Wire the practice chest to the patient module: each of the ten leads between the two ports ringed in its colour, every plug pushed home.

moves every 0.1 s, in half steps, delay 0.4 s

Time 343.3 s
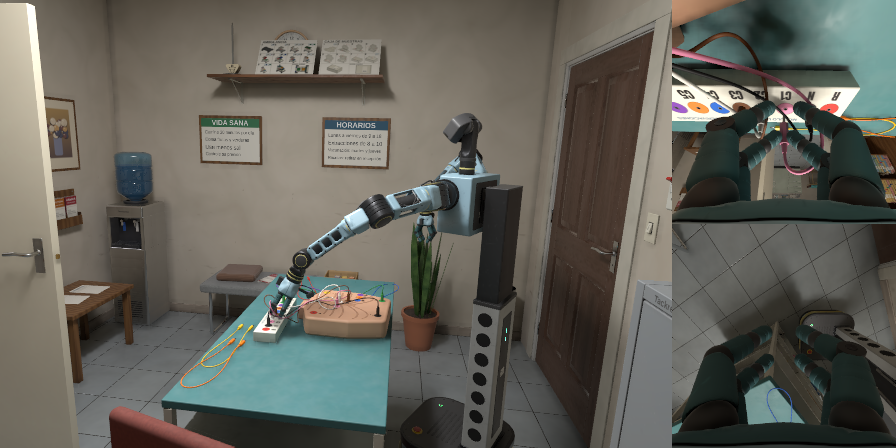C512 R622630803508599507579498438024t518480631i519520631m481520631r481480631e672521801 L453657616457590505489500401018t519517631i519483631m481490630r481511630e539563609

L499510498
L500512497
L502510499500500503500
L502510499
L503508500
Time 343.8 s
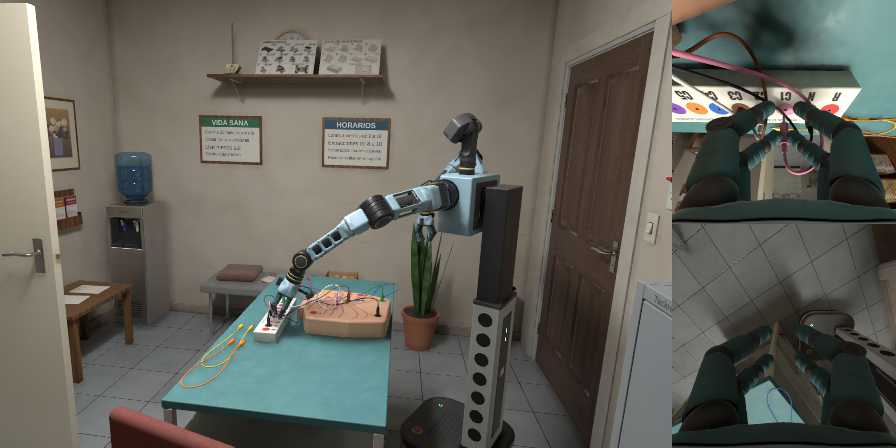C512 R622630803507599507579498438024t518480631i519520631m481520631r481480631e672521801 L453658616457590505489500401018t519517631i519483631m481490630r481511630e539564610

L503506500500500500500
L503506500
L502498499
hold
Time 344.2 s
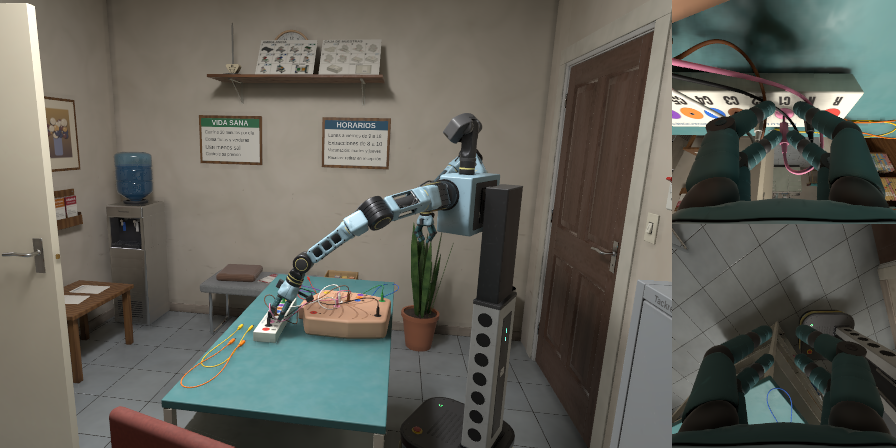C512 R622630803507599507579498438024t518480631i519520631m481520631r481480631e672521801 L453660616456590504489499401018t519517631i519483631m481490630r481511630e539565611

hold
hold
hold
hold
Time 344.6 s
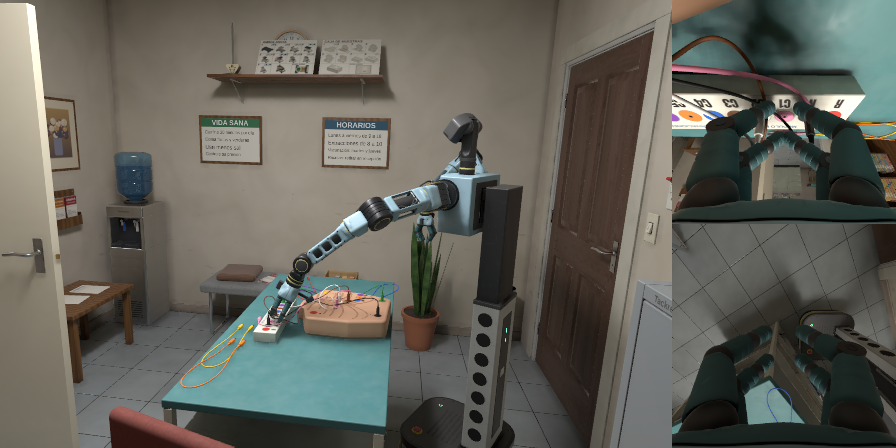C512 R622630803508599507579498438024t518480631i519520631m481520631r481480631e672521801 L453661616456590504489499401018t519517631i519483631m481495628r481506628e538566612

L507484500t500503501i500497500m500486503r500515503
L513466500r500518503
L519442498r500520504
L523424498500500497500t500501500r500516503
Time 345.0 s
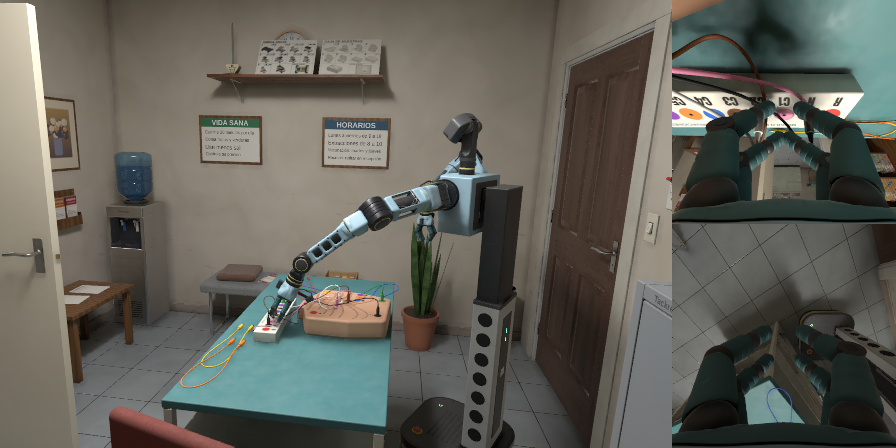C512 R622630803507599507579498438024t518480631i519520631m481520631r481480631e672521801 L453661616456590504489499401018t519517631i519483631m481495628r481506628e539565611

L522408496499500486500r500512502
L519400498497500470500r500501500
L514408499495500456500r500494499
L510420500494500452500m500499500
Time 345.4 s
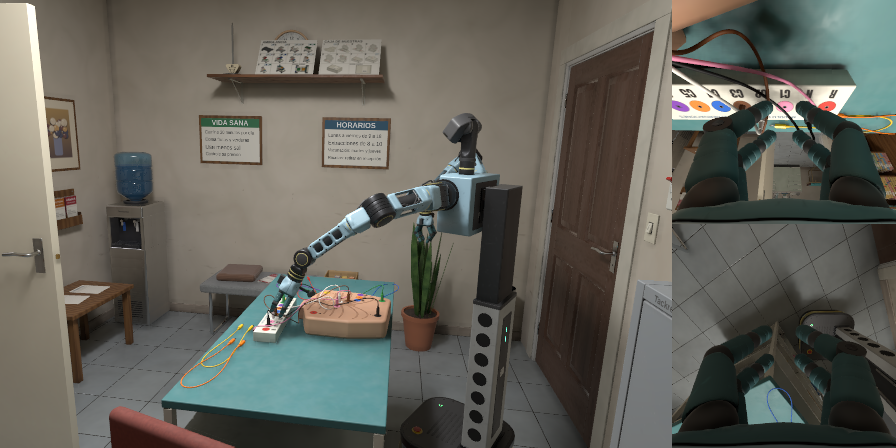C512 R622630803508599507579498438024t518480631i519520631m481520631r481480631e672521801 L455654616457590504489499401023t518520631i519481631m481483631r481520631e541562607

L510434503495500454500
L510442503497500460500
L511452502497500470500r500498500
L511462502499500478500
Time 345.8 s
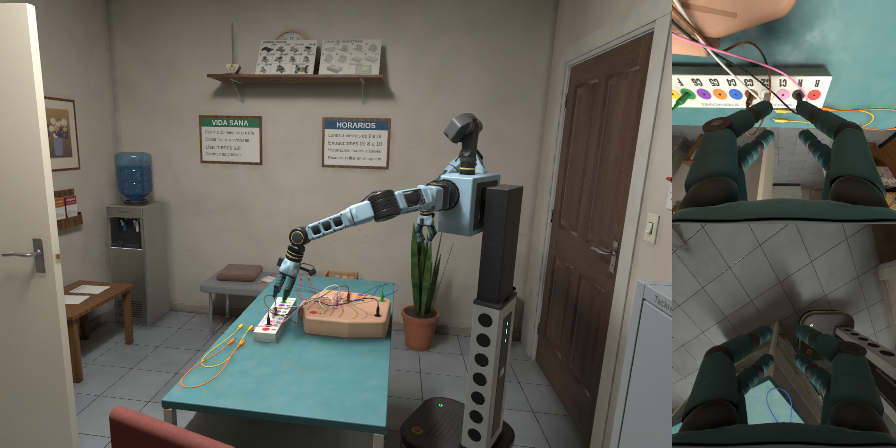C512 R622630803507599507579498438024t518480631i519520631m481520631r481480631e672521801 L458638615474596502489499401023t519520631i519480631m481481631r481524632e544557603

L508476501
L506488501500500493500
hold
hold
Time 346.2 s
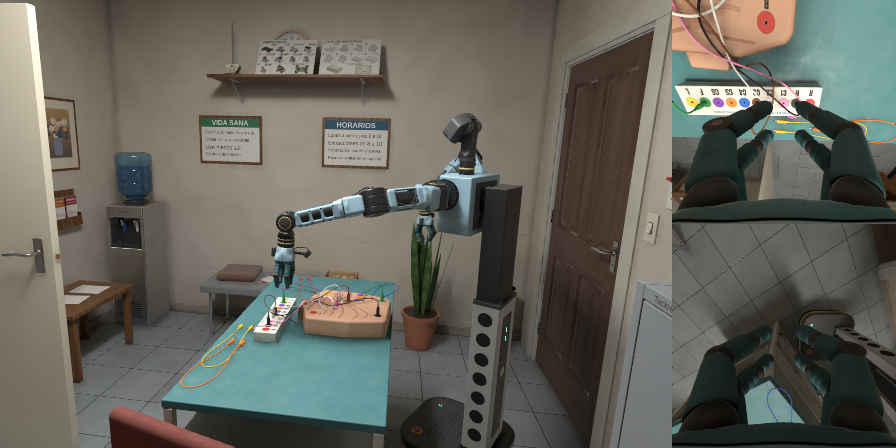C512 R621630803508599507579498438024t518480631i519520631m481520631r481480631e672521801 L459630615494600501489500401023t519520631i519480631m481480631r481521631e537556612

hold
L517498512498498501500
L532498526498496501500
L551498545500494500500
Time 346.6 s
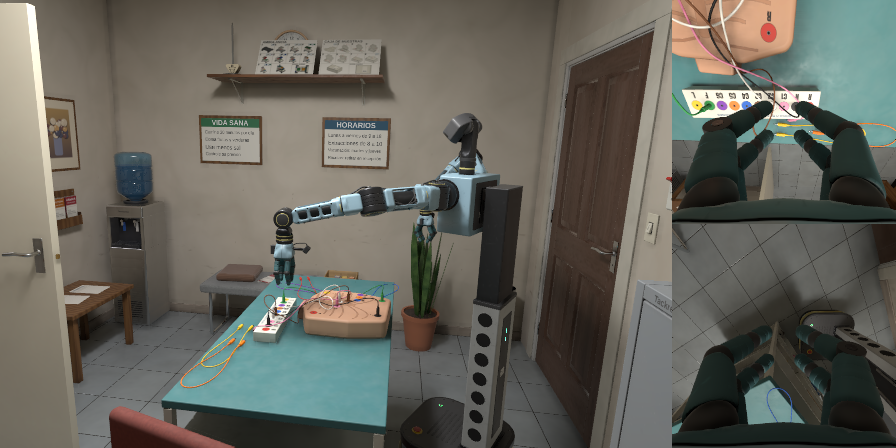C512 R622630803507599507579498438024t518480631i519520631m481520631r481480631e672521801 L460627615501600500489500401023t519520631i519480631m481480631r481520631e535556616

L567500557500490500500
L583500575500484500500
L596500585500480500500
L603500595503476500500
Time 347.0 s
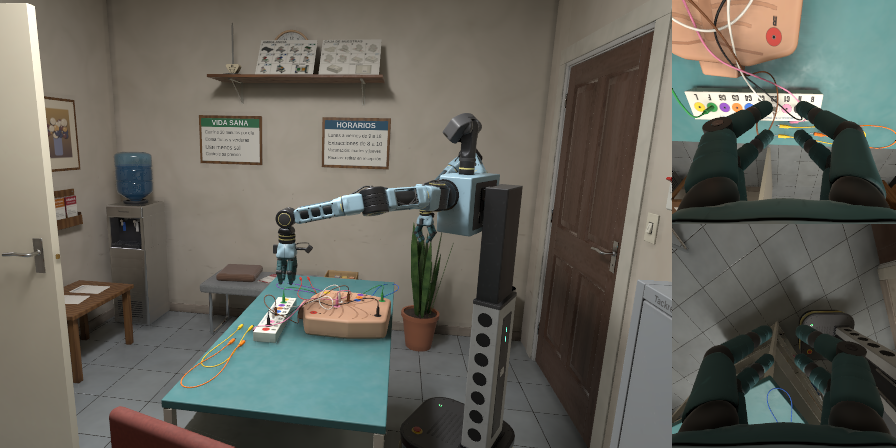C512 R622630803508599507579498438024t518480631i519520631m481520631r481480631e672521801 L462627617500600500490500401023t519520631i519480631m481480631r481520631e537555612

L605502594502476499500
L599502589502478499500
L590500580502480499500
L575500567502484499500
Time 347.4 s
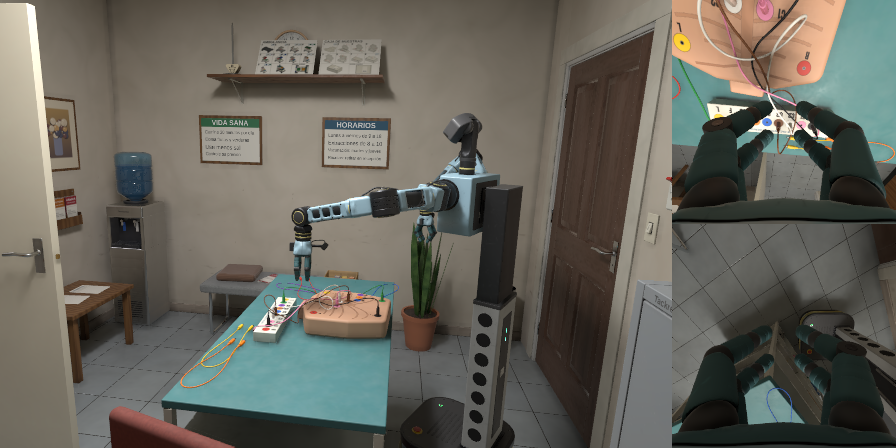C512 R622630803508599507579498438024t518480631i519520631m481520631r481480631e672521801 L475628629500600499498499400023t519520631i519480631m481480631r481520631e544555602

L562502553502488499500
L547502540500492497500
L534500529
L520500517
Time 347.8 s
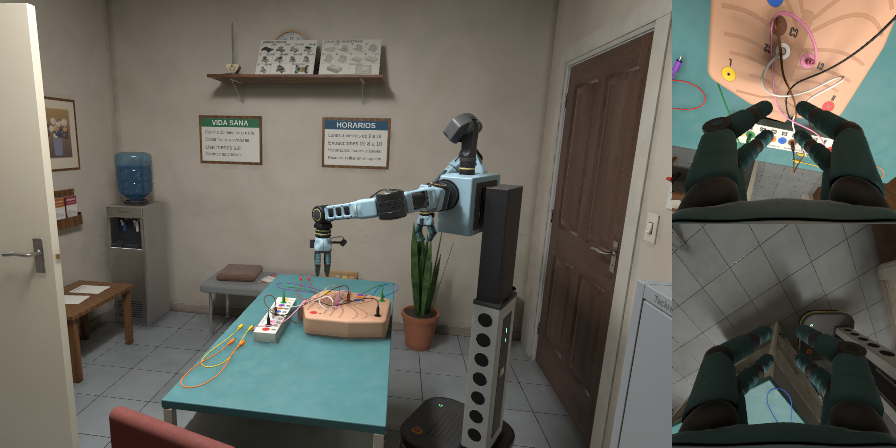C512 R622630803508599507579498438024t518480631i519520631m481520631r481480631e672521801 L493628647499600499514499401023t519520631i519480631m481480631r481520631e549556597

hold
hold
hold
L496498491500510500500
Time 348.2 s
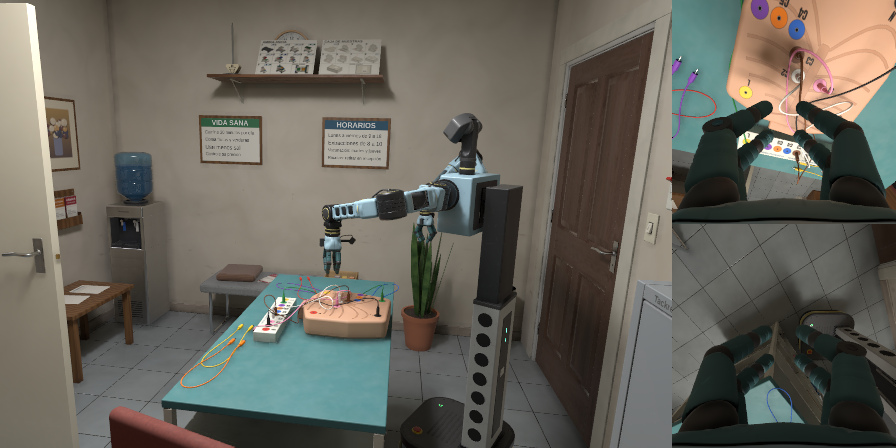C512 R622630803508599507579498438024t518480631i519520631m481520631r481480631e672521801 L501628653499600499518499402023t519520631i519480631m481480631r481520631e549556597

L488500481498522501500
L478500471497540502500
L474502465495554504500
L469502458494568505500
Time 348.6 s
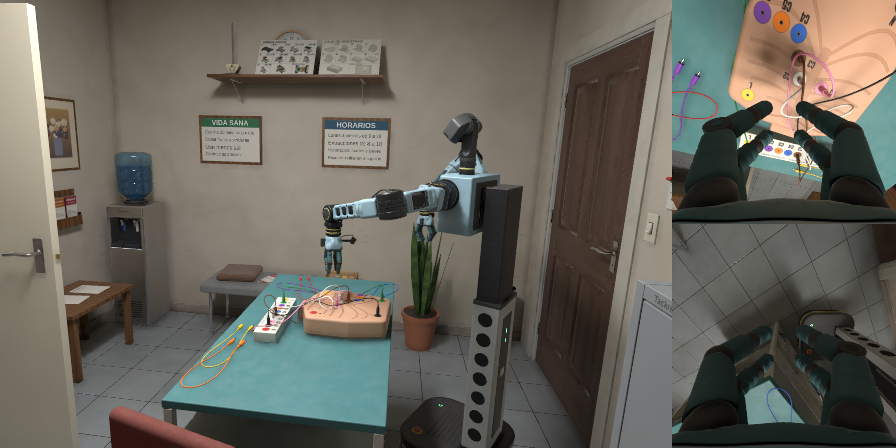C512 R622630803507599507579498438024t518480631i519520631m481520631r481480631e672521801 L502628654500600499518499402023t519520631i519480631m481480631r481520631e549556597

L465502453491576504500
L463502453488582504500
L462500456487586502500
L462500459486588501500
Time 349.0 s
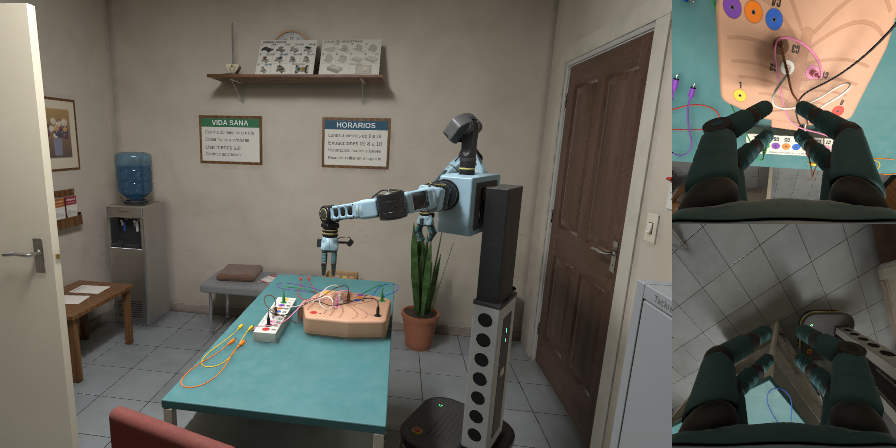C512 R622630803507599507579498438024t518480631i519520631m481520631r481480631e672521801 L498629650499600498497498400023t519520631i519480631m481480631r481520631e550556596

L460500460486588501500
L460498463484586499500
L460498463484586499500
L459498465483586498500
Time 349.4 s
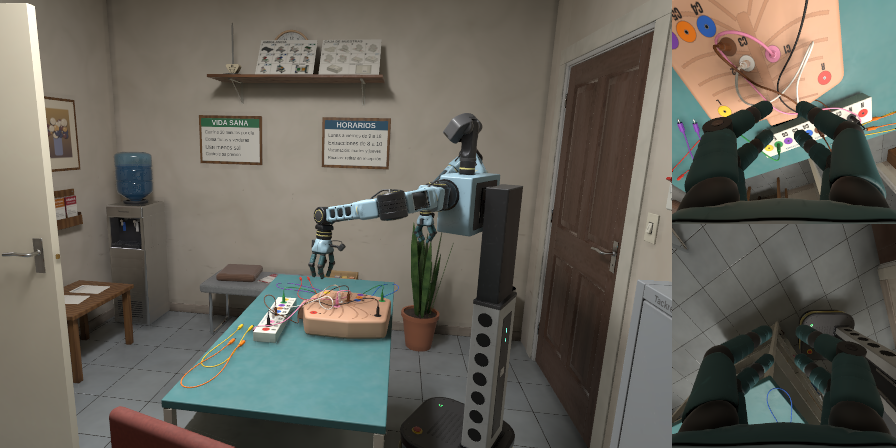C512 R622630803507599507579498438024t518480631i519520631m481520631r481480631e672521801 L490629641494600493445491417023t519520631i519480631m481480631r481520631e550556596

L458500467482586496500
L457502469482586496500
L457506469481586494500
L457510472480586493500
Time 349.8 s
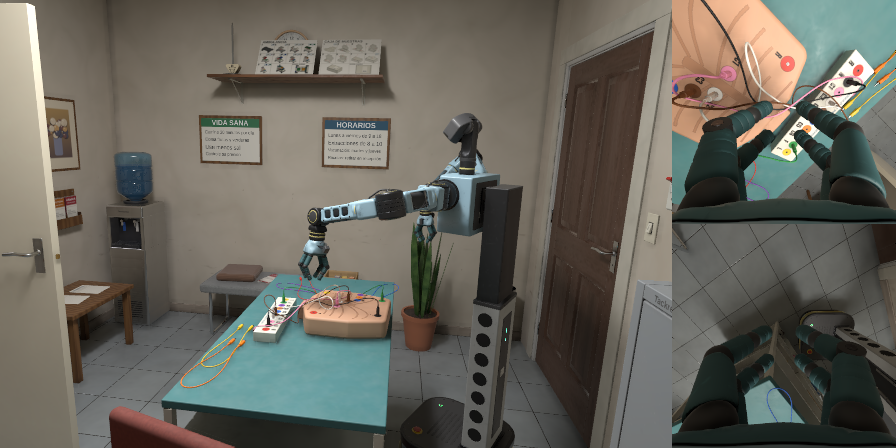C512 R622630803507599507579498438024t518480631i519520631m481520631r481480631e672521801 L483629634490599488410486458024t519520631i519480631m481480631r481520631e549556597

L457514472478584494500
L460522477480578493500e478500524
L467532480481570494500e476502525
L475542486485554494500e478500527
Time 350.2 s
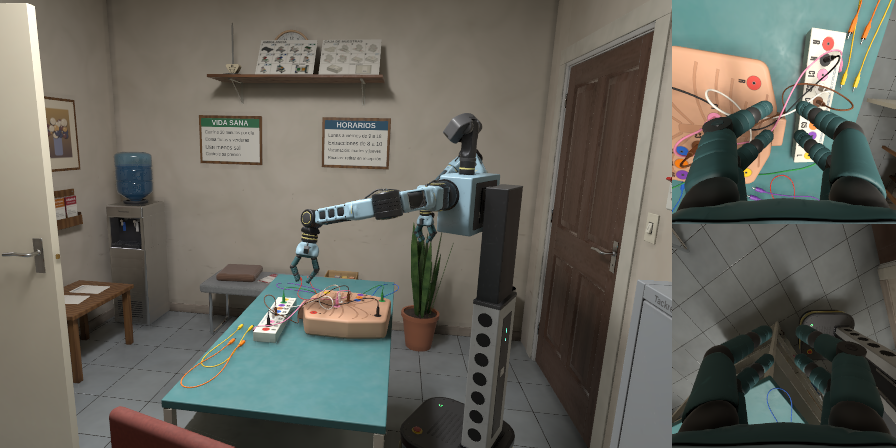C512 R622630803507599507579498438024t518480631i519520631m481520631r481480631e672521801 L475630629487598484401487504024t519520631i519480631m481480631r481520631e546556600

L483550488489536496500
L490546493494518499500
L495540494
L500524497
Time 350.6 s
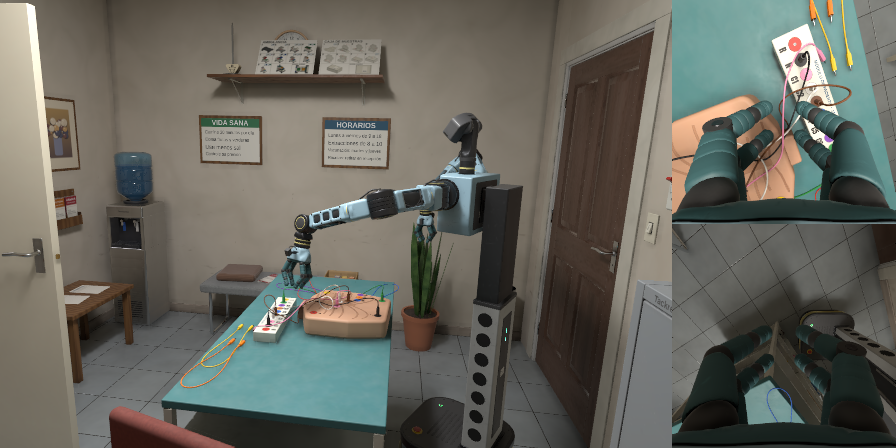C512 R622630803507599507579498438024t518480631i519520631m481520631r481480631e672521801 L467635624482596479417497555024t518520631i519480631m481480631r481520631e543556604

hold
hold
hold
hold
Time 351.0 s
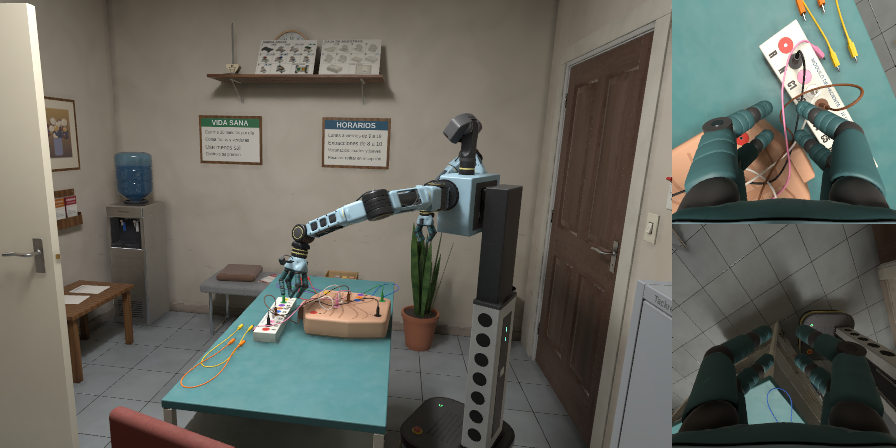C512 R622630803507599507579498438024t518480631i519520631m481520631r481480631e672521800 L465643623481596478424500565024t518520631i519480631m481480631r481520631e540558608

L502510499500498500500t500495500i500504500m500505500r500496500
L502524496500496500500t500491497i500514495m500513496r500486495
L501538494500492500500t500496500i500504500m500504500r500496500
L500546493500490500500t500489496i500518493m500516494r500482493
L500550493498488501500t500502502i500496502m500497502r500504502
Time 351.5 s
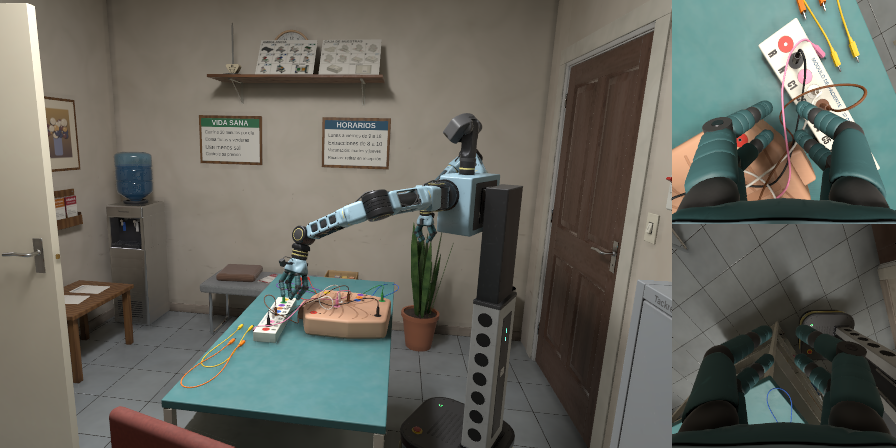C512 R622630803507599507579498438024t518480631i519520631m481520631r481480631e672521801 L465644623481596478424500565024t518520631i519480631m481480631r481520631e539558608

L501552492498490501500t500503501
L500546493
L501538494
L500528497
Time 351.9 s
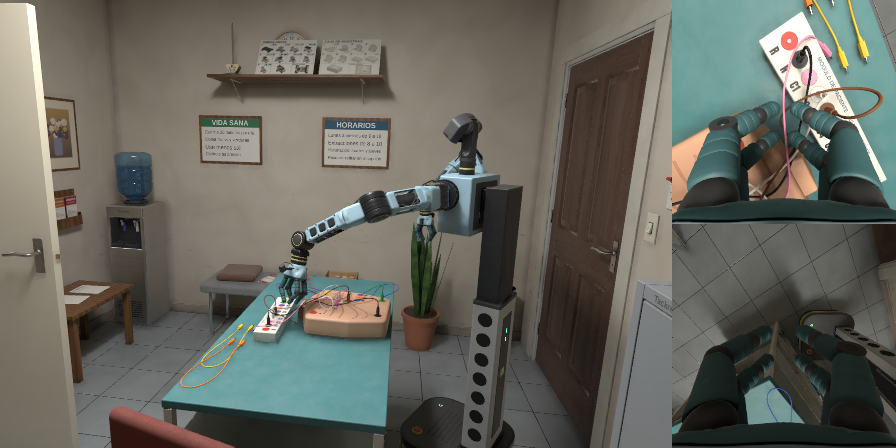C512 R622630803507599507579498438024t518480631i519520631m481520631r481480631e672521801 L464650622482596477421500561008t519513630i519489630m481489629r481511629e538560612

L502520499
hold
hold
hold
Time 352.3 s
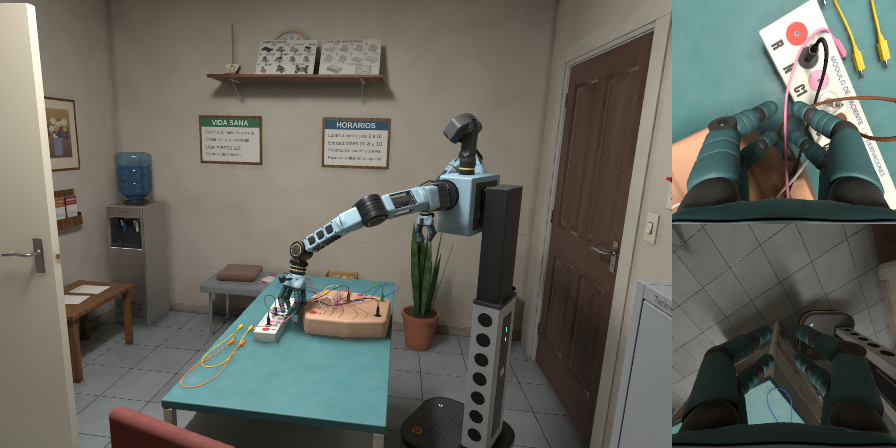C512 R622630803507599507579498438024t518480631i519520631m481520631r481480631e672521800 L464659620483596476418500558014t518515631i519485631m481486631r481515631e535564616

Lt500501500i500499500m500508499r500491499
Lm500519491r500481491
Lm500519491r500481491
Li500499500m500519490r500481490
Lm500518490r500482490
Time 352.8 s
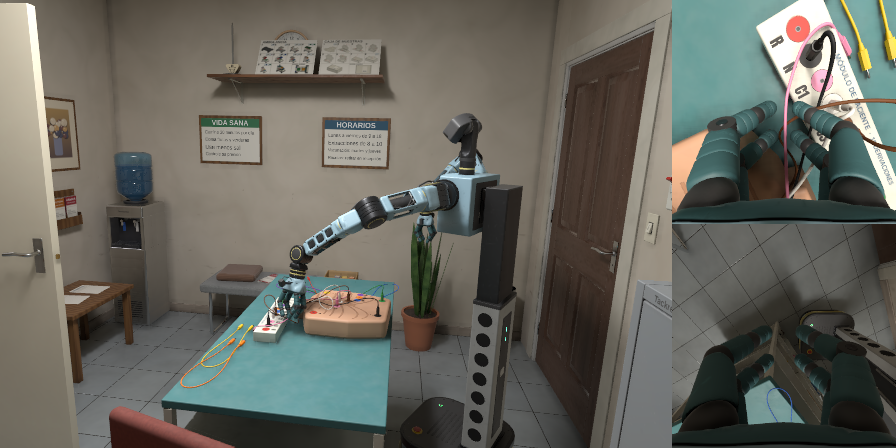C512 R622630803507599507579498438024t518480631i519520631m481520631r481480631e672521800 L464662620483596476418500558015t518516631i519485631m481485631r481515631e535566618

Lm500518489
Lr500482489
Lm500518489
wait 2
Lt500499500i500501500m500488504r500510503
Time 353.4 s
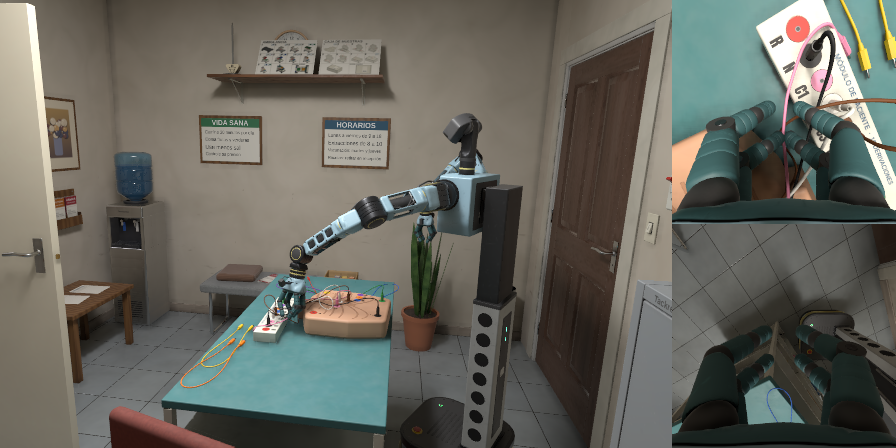C512 R622630803507599507579498438024t518480631i519520631m481520631r481480631e672521800 L464662620483596476418500558017t518517631i519483631m481494628r481507629e535566618

Lm500486504r500512504
Lm500485504r500513504
Li500501500m500492502r500507502
Lm500499500r500501500
Lm500503499r500498499
L503502500r500497499
L503504500
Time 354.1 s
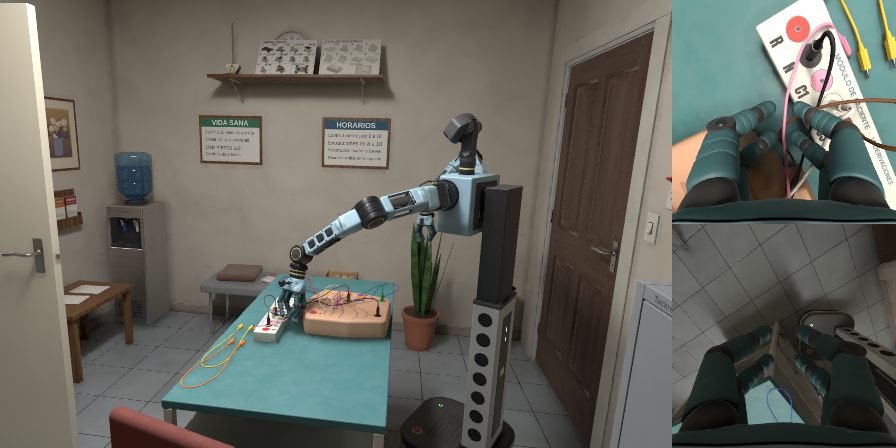C512 R622630803507599507579498438024t518480631i519520631m481520631r481480631e672521800 L464662620483596476418500558016t519516631i519484631m481484631r481516631e535566618

L503508500
L503510500m500501500
hold
hold
hold
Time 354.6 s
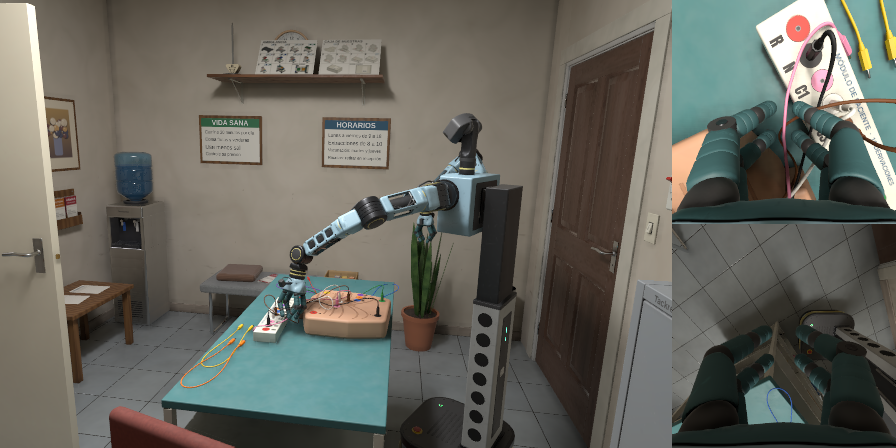C512 R622630803507599507579498438024t518480631i519520631m481520631r481480631e672521800 L464662620483595476418500558015t518516631i519485631m481484631r481516631e535566618

Lt500501500i500499500m500508500r500493500
Lm500519492r500481492
Lm500519491r500481491
Li500499500m500519490r500481490
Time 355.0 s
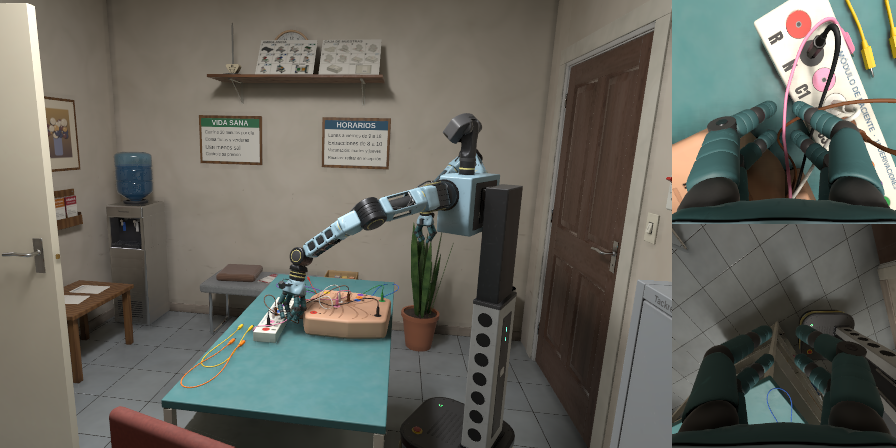C512 R622630803507599507579498438024t518480631i519520631m481520631r481480631e672521800 L464664620483596476418500558015t518516631i519485631m481484631r481515631e535567619

Lm500518489r500482489
hold
hold
Lm500518489
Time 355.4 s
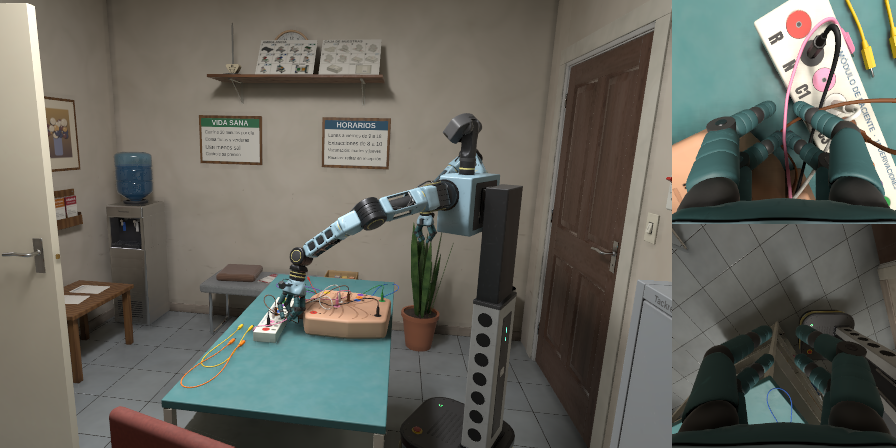C512 R622630803507599507579498438024t518480631i519520631m481520631r481480631e672521800 L464664620483596476418500558017t518517631i519483631m481495628r481505628e535567619

Lr500482489
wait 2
L502488499
L502478499
L502466499
L502456499
L498446494
L494440492
L488440484
L483442480
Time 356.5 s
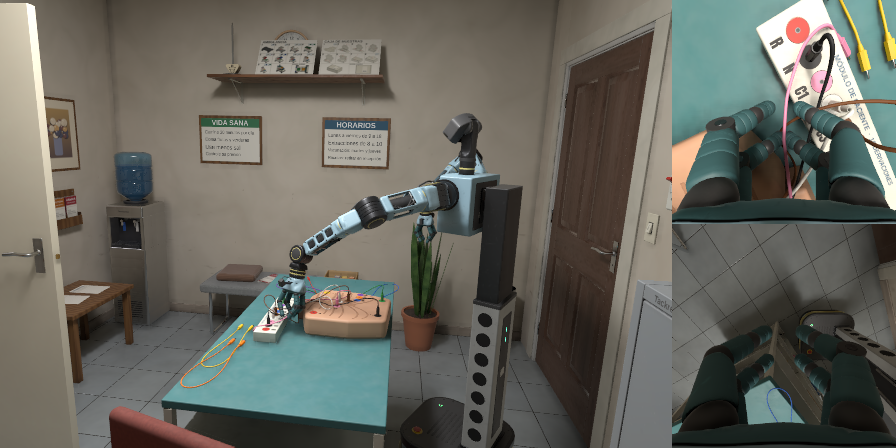C512 R622630803508599507579498438024t518480631i519520631m481520631r481480631e672521800 L464661620483595476418500558017t518517631i519483631m481495628r481505628e535565618

L476444475
L474446475
L476444475
L480442477
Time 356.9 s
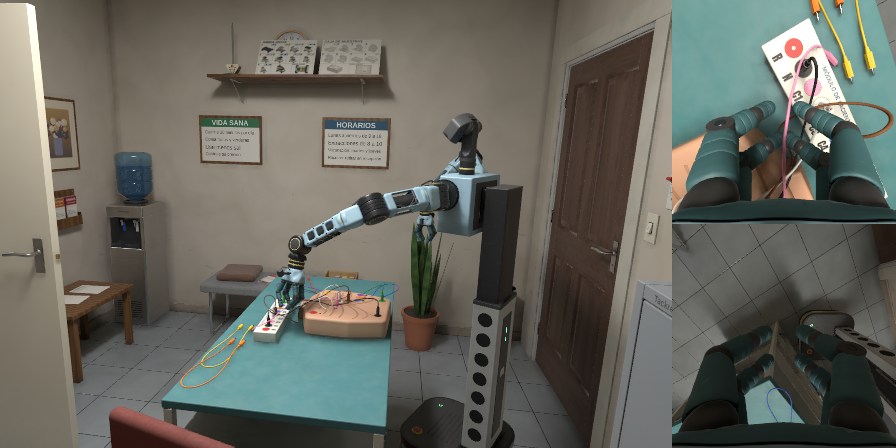C512 R622630803508599507579498438024t518480631i519520631m481520631r481480631e672521800 L462651619483595476418500558017t518517631i519483631m481495628r481505628e537562613

L487438482
L492436489
L498436494
L502440499
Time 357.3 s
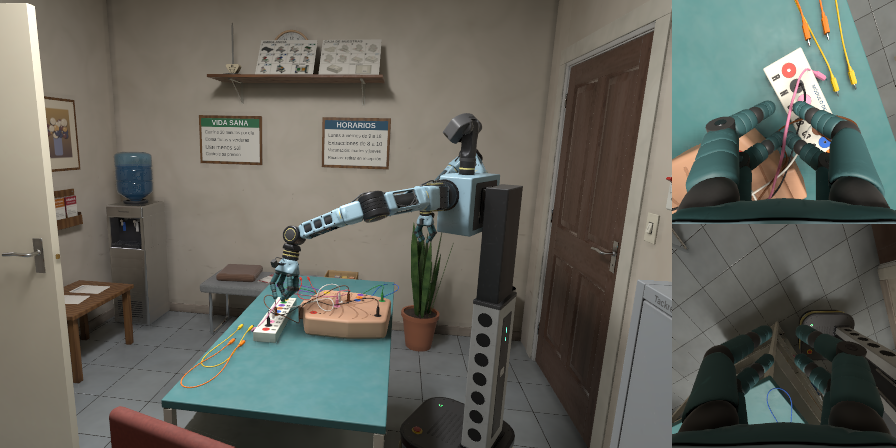C512 R622630803508599507579498438024t518480631i519520631m481520631r481480631e672521801 L458642614483596476419500558017t518517631i519483631m481495628r481505628e537560613

L504448502
L504456502
L506464501
L504472499
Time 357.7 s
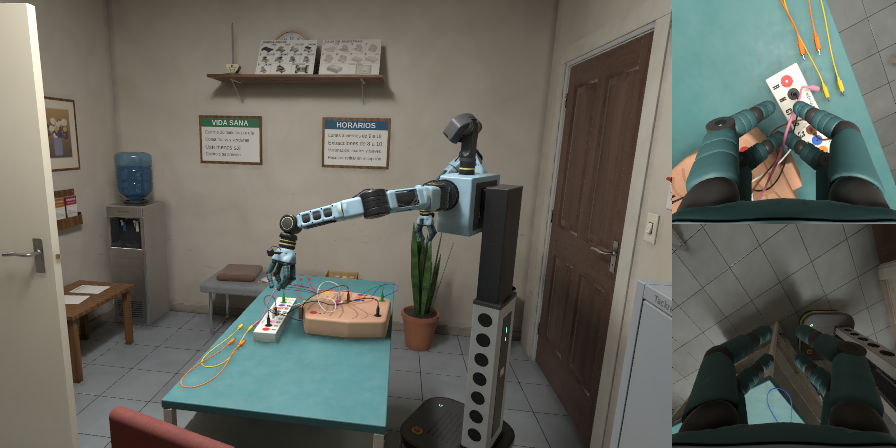C512 R622630803507599507579498438024t518480631i519520631m481520631r481480631e672521800 L455631612483596476419500558017t518517631i519483631m481495628r481505628e537557611

L503482500
hold
L503496500
hold
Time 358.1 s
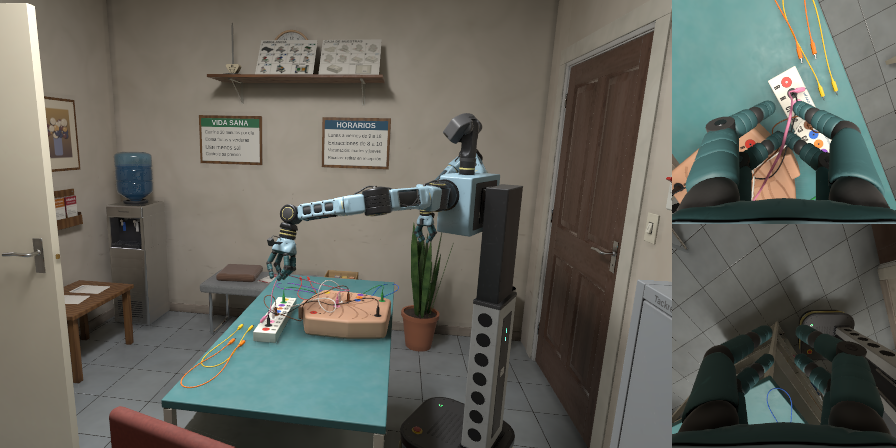C512 R622630803507599507579498438024t518480631i519520631m481520631r481480631e672521801 L456623612483595476419500558017t518517631i519483631m481495628r481505628e539555609

hold
hold
hold
hold
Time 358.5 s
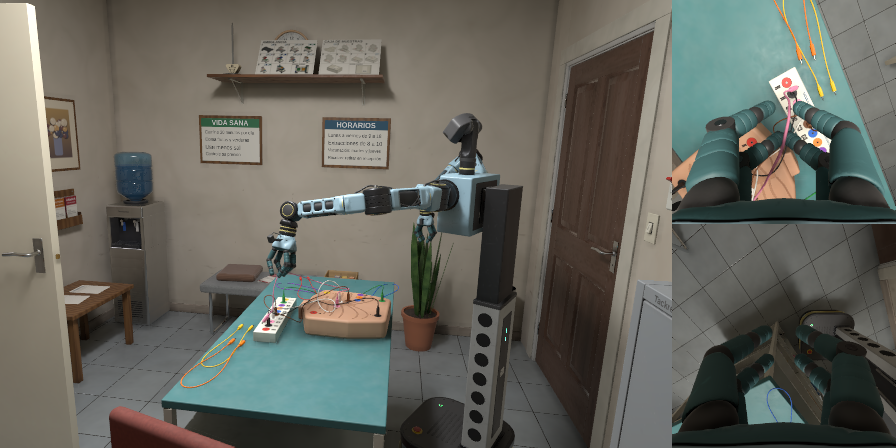C512 R622630803508599507579498438024t518480631i519520631m481520631r481480631e672521800 L456621612483595476418500558017t518517631i519483631m481495628r481505628e539555609

hold
hold
L504488499
L509474498
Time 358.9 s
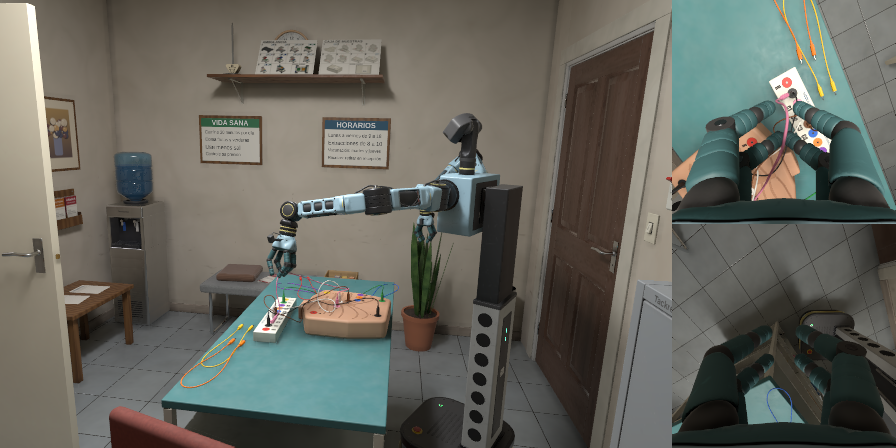C512 R622630803507599507579498438024t518480631i519520631m481520631r481480631e672521800 L456621612483595476418500558017t519517631i519483631m481495628r481505628e539555609

L512458496
L516446491502502499500
L519438478503512498500
L521436464502524496500
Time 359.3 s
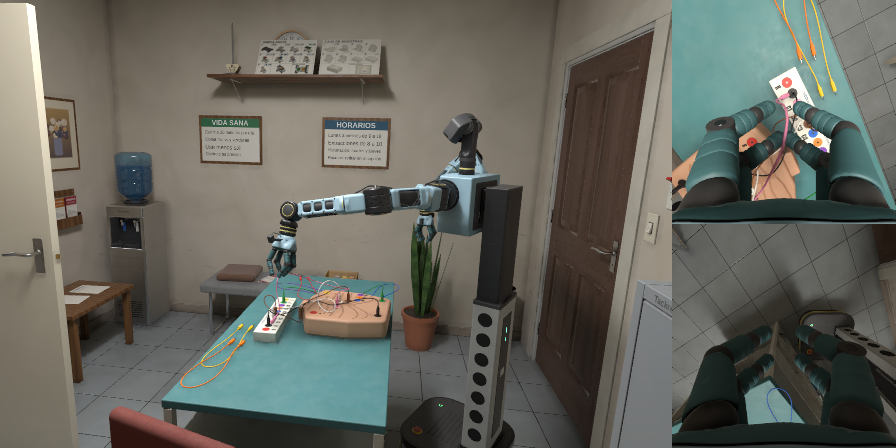C512 R622630803508599507579498438024t518480631i519520631m481520631r481480631e672521800 L456620612483595476418500558017t518517631i519483631m481495628r481505628e539555609

L523452443504532495500
L522474429502538493500
L519498421504540492500
L517514422504542495500
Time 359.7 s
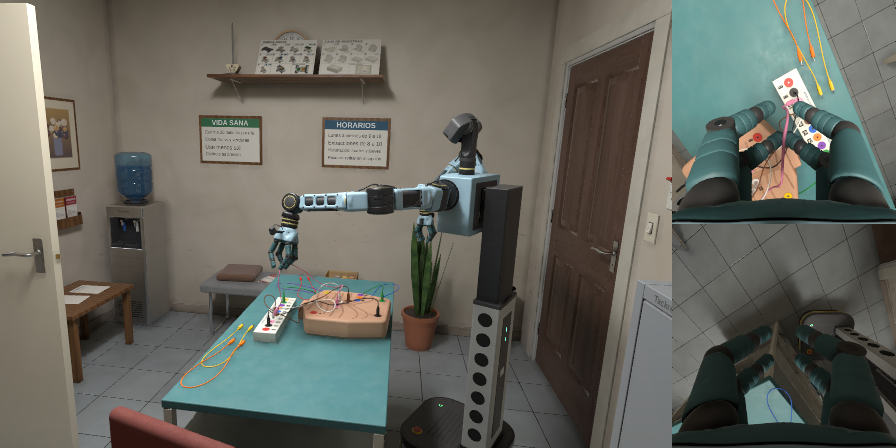C512 R622630803508599507579498438024t518480631i519520631m481520631r481480631e672521800 L458612610483596477420500560017t519517631i519483631m481495628r481505628e542553605

L517524425504542495500
L516532428505540496500
L514538435503538498500
L514540442502534499500
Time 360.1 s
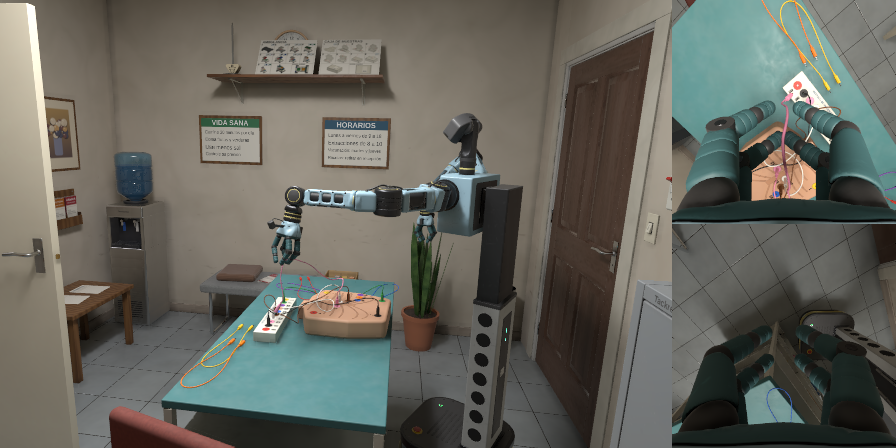C512 R622630803507599507579498438024t518480631i519520631m481520631r481480631e672521801 L461606599482597483435501576017t518517631i519483631m481495628r481505628e547554599

L513538453502528499500
L511532462502520499500
L508524471500514500500
L507516480500510500500
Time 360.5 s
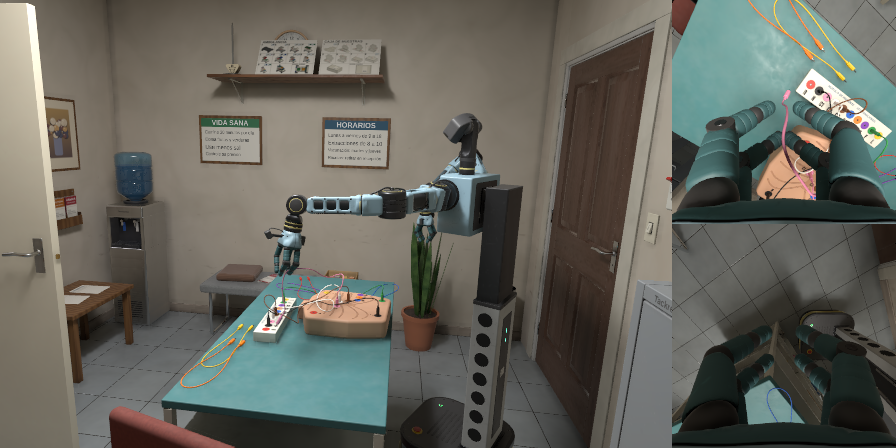C512 R622630803507599507579498438024t518480631i519520631m481520631r481480631e672522801 L463612586482598490456500590017t518517631i519483631m481495628r481505628e550555596

L506508488
hold
hold
hold
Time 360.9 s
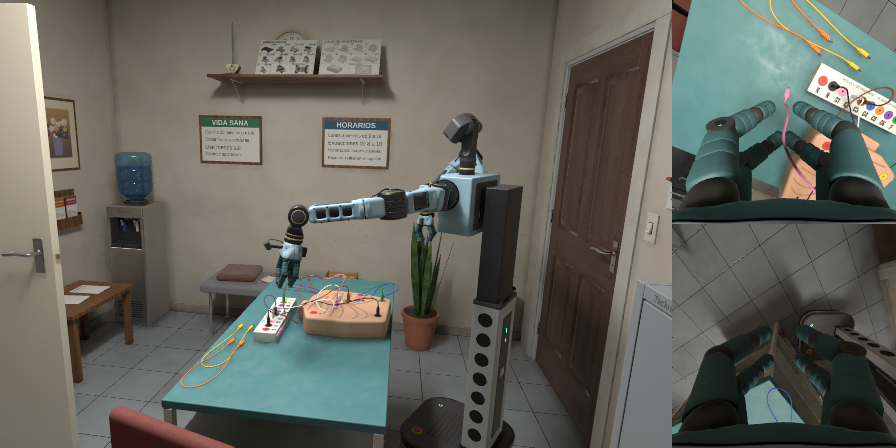C512 R622630803507599507579498438024t518480631i519520631m481520631r481480631e672522801 L465618579481598494468500595017t519517631i519483631m481495628r481505628e550556596

hold
hold
hold
L504498502
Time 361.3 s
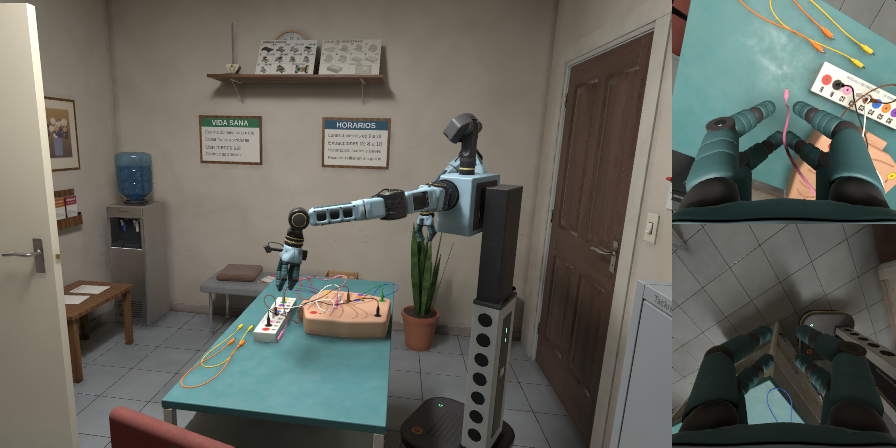C512 R622630803507599507579498438024t518480631i519520631m481520631r481480631e672522801 L465620577481598495471500596017t518517631i519483631m481495628r481505628e550556596

hold
hold
hold
hold
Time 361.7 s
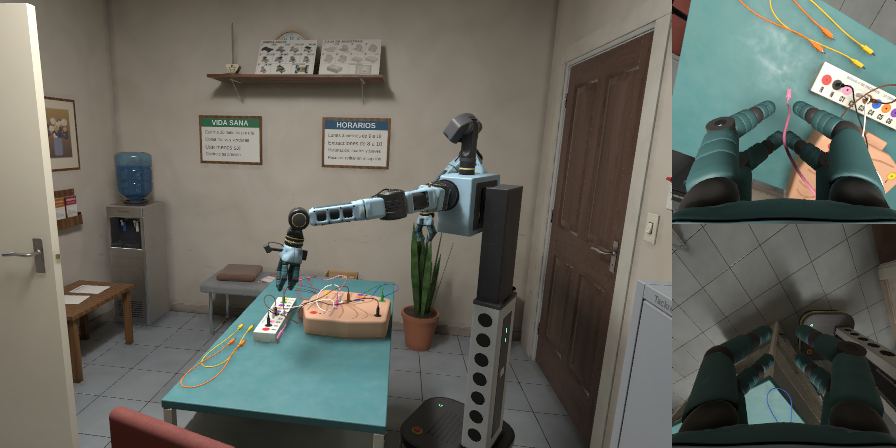C512 R622630803508599507579498438024t518480631i519520631m481520631r481480631e672522801 L465620577481598494471500596017t518517631i519483631m481495628r481505628e550556596

hold
hold
hold
hold
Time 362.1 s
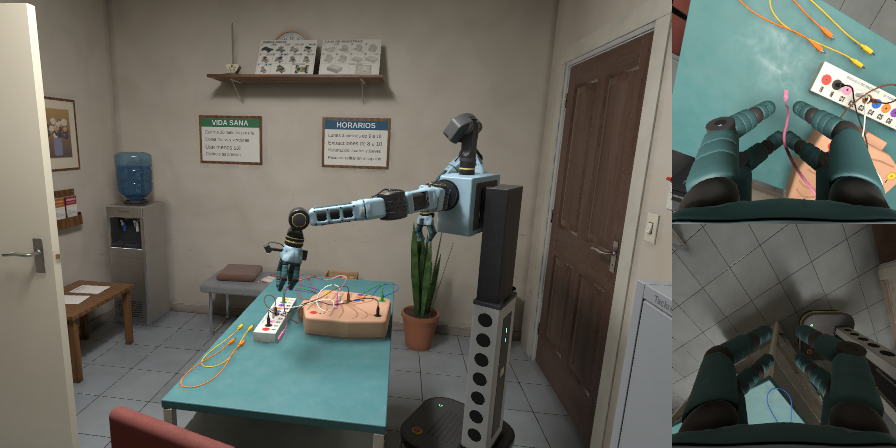C512 R622630803508599507579498438024t518480631i519520631m481520631r481480631e672522801 L465620577481598494471500596017t518517631i519483631m481495628r481505628e550556596

hold
hold
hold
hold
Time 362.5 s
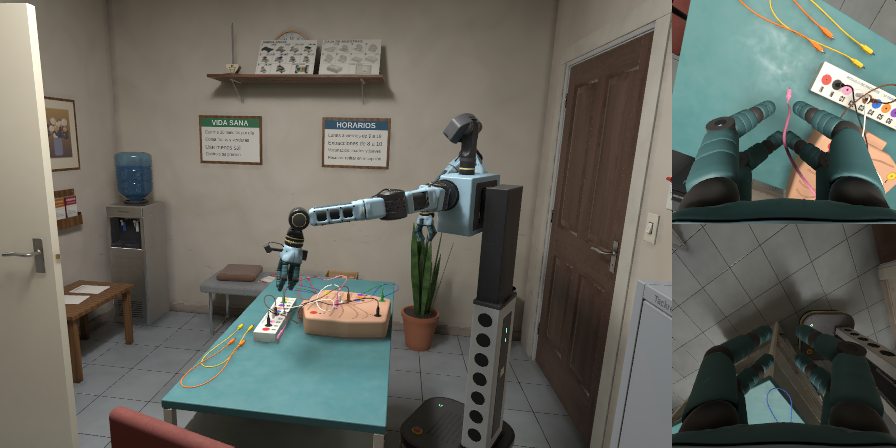C512 R622630803508599507579498438024t518480631i519520631m481520631r481480631e672522801 L465620577481598494471500596017t518517631i519483631m481495628r481505628e550556596

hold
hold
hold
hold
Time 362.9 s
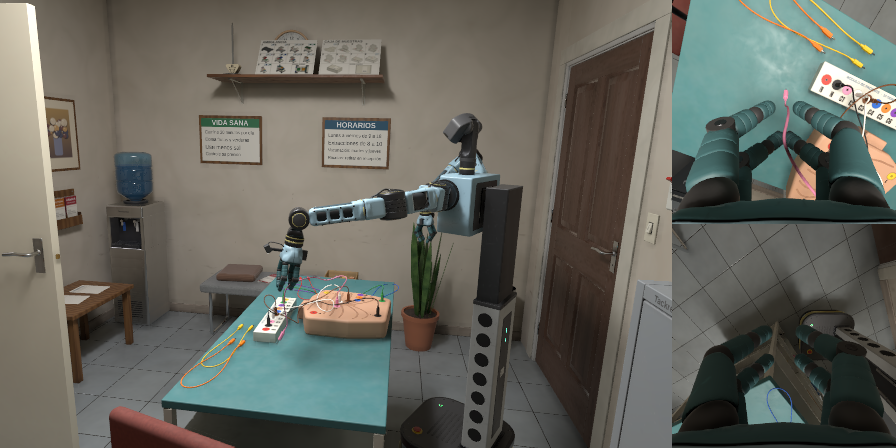C512 R622630803508599507579498438024t518480631i519520631m481520631r481480631e672522801 L465620577481598494471500596017t519517631i519483631m481495628r481505628e550556596

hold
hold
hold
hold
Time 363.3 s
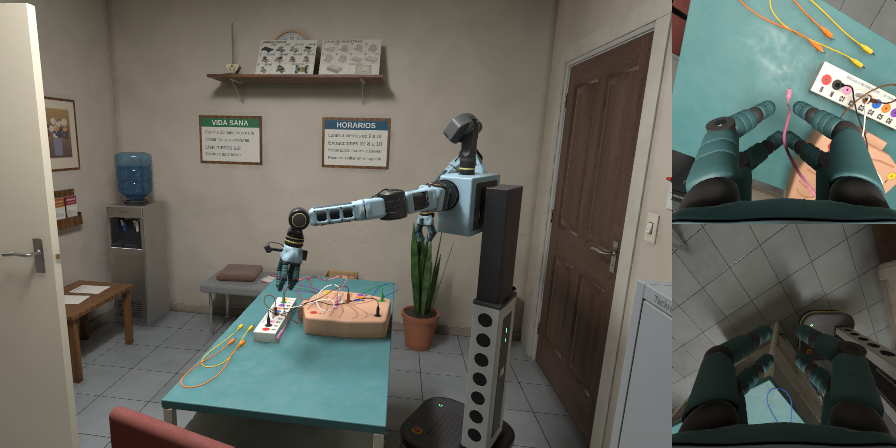C512 R622630803508599507579498438024t518480631i519520631m481520631r481480631e672522801 L465620577481598494471500596017t518517631i519483631m481495628r481505628e550556596

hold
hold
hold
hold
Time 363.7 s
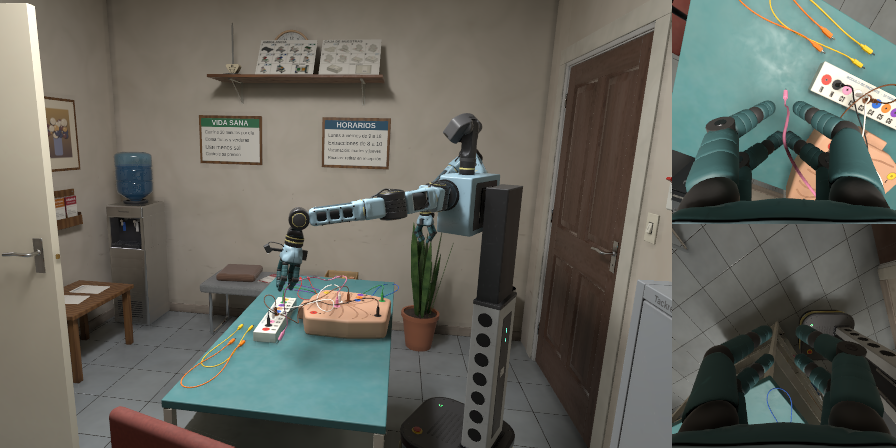C512 R622630803508599507579498438024t518480631i519520631m481520631r481480631e672522801 L465620577481598494471500596017t518517631i519483631m481495628r481505628e550556596

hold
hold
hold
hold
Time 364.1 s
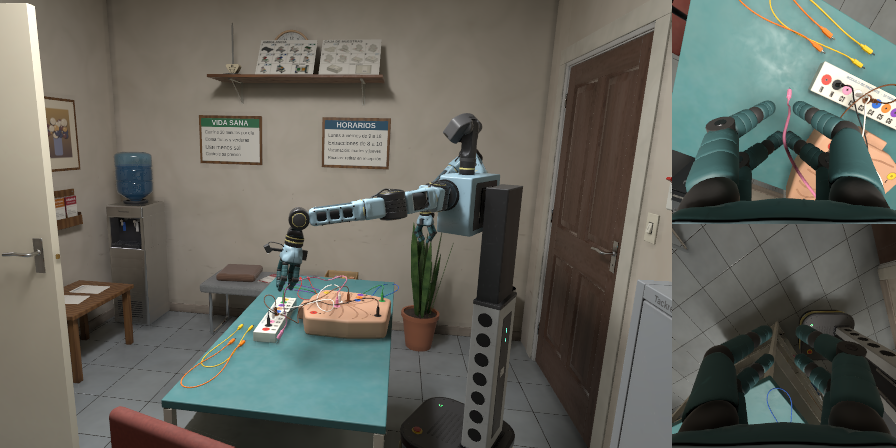C512 R622630803508599507579498438024t518480631i519520631m481520631r481480631e672522801 L465620577481598494471500596017t518517631i519483631m481495628r481505628e550556596

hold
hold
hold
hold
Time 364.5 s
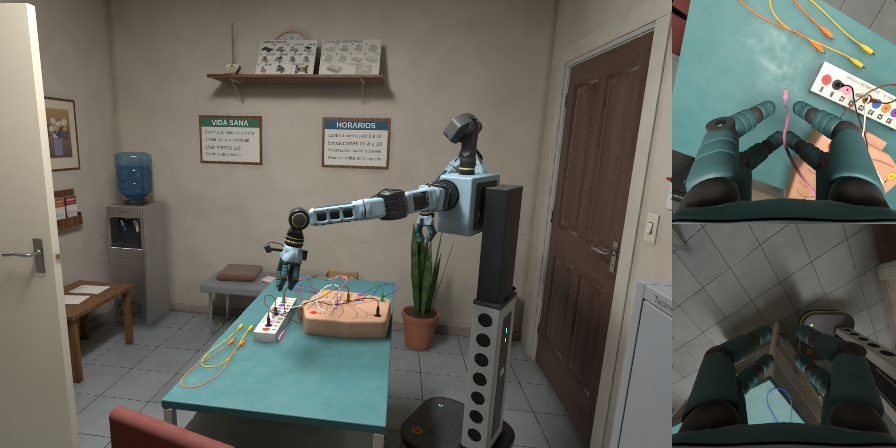C512 R622630803508599507579498438024t518480631i519520631m481520631r481480631e672522801 L465620577481598494471500596017t519517631i519483631m481495628r481505628e550556596

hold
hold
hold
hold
